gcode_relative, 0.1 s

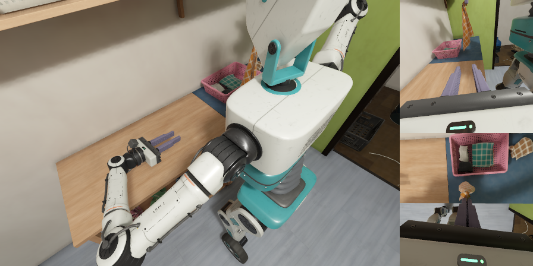R 366 -340 401, 16 5 -99, -23 -97 -9, 2. L 377 208 178, 7 -97 -24, -100 -8 0, 33. Base. Camera -118 419 773, 54 -38 -75, -66 -75 -9

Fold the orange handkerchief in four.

T1 G91 G1 X0.4 Y18.4 Z-0.4 A1.1 B-0.2 C-1.7 S0.0
